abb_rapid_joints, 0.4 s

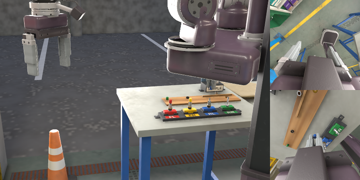R joints 60 43 43 106 1 -13 34, 185 -408 103, 0 -1 -100, -100 9 -1, 12. L joints 43 6 37 95 0 43 -43, 323 432 357, 0 0 -100, 0 -100 0, 94. Torso joints 943. Base. Camera -262 970 562, 50 -80 -33, -85 -53 1
T_ROB_R: MoveAbsJ [60.2,43.1,42.7,106.0,1.0,-12.6,34.1], vmax, fine, tool0;
T_ROB_R: g_MoveTo 11.6;
T_ROB_L: MoveAbsJ [42.8,5.8,37.2,94.5,-0.1,42.5,-42.7], vmax, fine, tool0;
T_ROB_L: g_MoveTo 94.0;
Set_torso [942.9];
Set_base [0.0,0.0,0.0];

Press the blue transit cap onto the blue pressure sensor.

T_ROB_R: MoveAbsJ [54.3,35.4,51.1,118.9,-0.2,-25.6,34.5], vmax, fine, tool0;
T_ROB_R: g_MoveTo 0.4;
T_ROB_L: MoveAbsJ [42.8,5.7,37.1,94.6,-0.1,42.6,-42.7], vmax, fine, tool0;
Set_base [-0.1,0.0,0.0];
